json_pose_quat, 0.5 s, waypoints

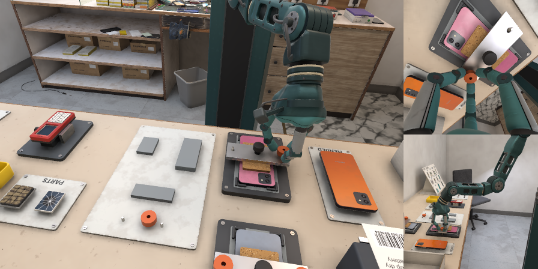R 423 270 855, -8 -3 -100, -91 -40 9, 24, tips 0 -21 153, 18 10 153, -18 10 154. Base. Camera 891 276 1208, -74 -31 -60, -41 91 3
{"arm": {"position": [0.423, 0.270, 0.855], "rotation": [0.036, 0.836, -0.548, -0.026], "gripper": 0.024, "thumb": [0.000, -0.021, 0.153], "index": [0.018, 0.010, 0.153], "middle": [-0.018, 0.010, 0.154]}, "base": [0.000, 0.000, 0.000]}

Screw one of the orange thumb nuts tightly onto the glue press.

{"arm": {"position": [0.423, 0.270, 0.854], "rotation": [0.020, 0.465, -0.884, -0.041], "gripper": 0.005, "thumb": [0.000, 0.010, 0.135], "index": [-0.016, -0.009, 0.128], "middle": [0.018, -0.011, 0.126]}}
